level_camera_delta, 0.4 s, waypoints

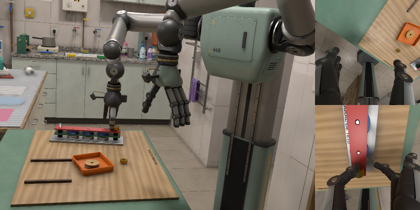R -159 448 1381, -1 100 -1, -20 1 98, 34, tips 0 -28 145, 23 94 136, 0 24 147, -23 101 131. L 40 265 956, 1 100 0, -71 1 71, 126, tips 0 76 145, 23 -74 147, 0 -74 147, -23 -74 147. Base. Camera 527, 2 24 97, 100 -9 0

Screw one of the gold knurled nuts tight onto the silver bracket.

R513501503502393500498t500503500i500506496m500500500r500500500 L505499499500500501500 B499501500
